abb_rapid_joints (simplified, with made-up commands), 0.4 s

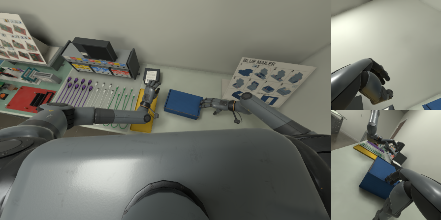R joints -15 62 -19 100 118 -43 -86, 366 -306 871, 9 27 -96, 47 84 28, 96, tips 17 -11 123, 29 104 124, 6 105 125, -18 104 122. L joints 36 40 -95 98 100 72 -40, 505 23 961, 78 -47 -42, -45 5 -89, 23, tips 17 -27 124, 25 -66 125, 6 -66 125, -14 -67 121. Torso joints 840. Base. Head -3 69. Camera 104 -2 1568, 36 -2 -93, -5 -100 0
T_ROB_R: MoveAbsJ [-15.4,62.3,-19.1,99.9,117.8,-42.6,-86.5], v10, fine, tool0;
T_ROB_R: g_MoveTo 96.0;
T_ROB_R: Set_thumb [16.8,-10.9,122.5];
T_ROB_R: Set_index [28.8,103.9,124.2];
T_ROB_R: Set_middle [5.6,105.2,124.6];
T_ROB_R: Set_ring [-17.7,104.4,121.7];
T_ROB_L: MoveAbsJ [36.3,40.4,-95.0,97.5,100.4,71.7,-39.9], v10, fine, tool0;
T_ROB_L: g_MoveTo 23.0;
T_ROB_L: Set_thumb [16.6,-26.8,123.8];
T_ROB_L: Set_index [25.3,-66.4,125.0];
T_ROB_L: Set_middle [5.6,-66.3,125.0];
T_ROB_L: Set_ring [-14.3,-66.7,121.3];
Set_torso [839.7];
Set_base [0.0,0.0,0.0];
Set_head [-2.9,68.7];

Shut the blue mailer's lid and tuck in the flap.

T_ROB_R: MoveAbsJ [-14.1,62.9,-21.3,99.6,115.7,-41.6,-84.0], v30, fine, tool0;
T_ROB_R: g_MoveTo 83.8;
T_ROB_R: Set_thumb [16.9,-10.9,122.7];
T_ROB_R: Set_index [28.9,102.1,125.0];
T_ROB_R: Set_middle [5.6,97.6,126.6];
T_ROB_R: Set_ring [-17.8,103.7,121.0];
T_ROB_L: MoveAbsJ [31.9,40.7,-92.4,95.9,107.6,80.7,-53.3], v200, fine, tool0;
T_ROB_L: g_MoveTo 22.7;
T_ROB_L: Set_thumb [17.3,-27.6,123.3];
T_ROB_L: Set_index [25.2,-66.4,125.0];
T_ROB_L: Set_middle [5.6,-65.6,124.3];
T_ROB_L: Set_ring [-13.9,-66.7,121.3];
Set_torso [838.6];
